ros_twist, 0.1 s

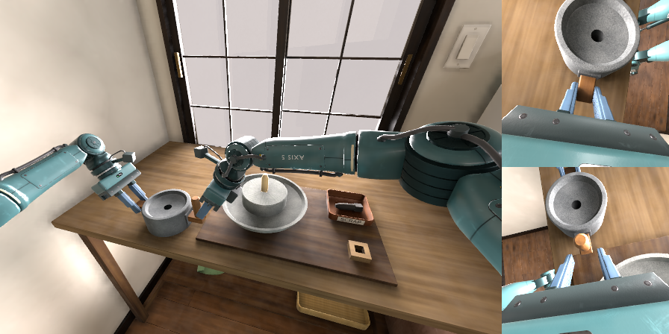R 487 179 82, 8 52 -85, 99 -13 2, 44. L 516 397 36, -6 -51 -86, -99 13 0, 28. Base. Head 7 32. Camera 118 11 448, 84 11 -53, 13 -99 0

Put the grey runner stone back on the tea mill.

right_twist: {linear: {x: 0.009, y: 0.055, z: -0.102}, angular: {x: 0.00, y: 0.00, z: 0.00}}
right_gripper: {position: 0.044}
left_twist: {linear: {x: 0.000, y: 0.000, z: 0.000}, angular: {x: 0.00, y: 0.00, z: 0.00}}
left_gripper: {position: 0.000}
cmd_vel: {linear: {x: 0.000, y: 0.000}, angular: {z: 0.00}}
head: {pan: 0.00, tilt: 0.00}
